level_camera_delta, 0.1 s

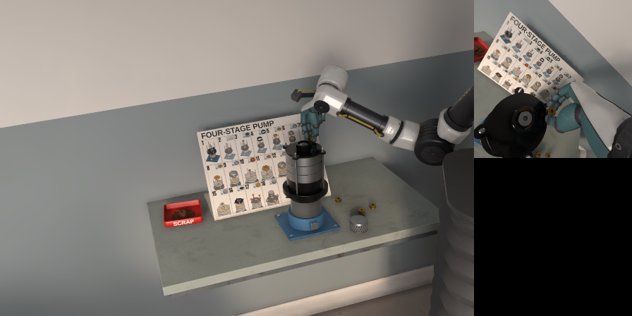R 176 600 1388, -1 100 -1, -32 1 95, 13, tips 15 34 124, 24 62 125, 6 62 125, -10 43 56, -22 42 51. Base. Camera 880, -4 43 90, 100 9 0

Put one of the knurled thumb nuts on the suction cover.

R499500500501562499487t501513496i499495499m500492497r500500500l501499500 B500500500
